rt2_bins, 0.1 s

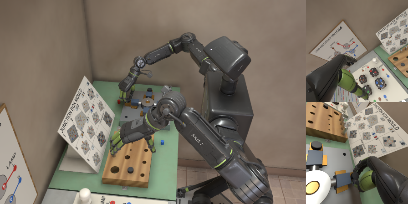R 494 -320 87, 1 0 -100, 64 77 0, 19, tips 15 30 124, 24 65 125, 6 65 125, -10 42 56, -22 42 51. L 352 389 471, 0 0 -100, -100 0 0, 96, tips 15 12 123, 21 -106 124, 4 -106 125, -13 -107 122, -28 -104 102. Base. Camera 255 1013 1173, 5 -77 -63, -100 -9 3

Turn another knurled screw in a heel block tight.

0 128 128 128 128 128 129 240 127 118 131 129 133 129 128 133 130 128 128 128 128 128 128 128 128 128 128 128 128 0 128 128 128 128 128 128 128 128 128 128 128 128 128 128 128 128 128 128
